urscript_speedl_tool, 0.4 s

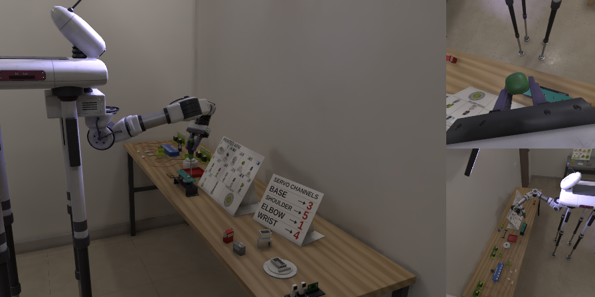R -143 493 1786, -35 81 -48, -80 1 59, 33. Base. Camera 741, 1 27 96, 100 -3 0

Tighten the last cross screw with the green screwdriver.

speedl(in_tool([-0.002, 0.000, 0.003, 0.01, -0.03, 0.00]), a=5)
rq_move(254)
set_base([0.000, 0.000, 0.000])
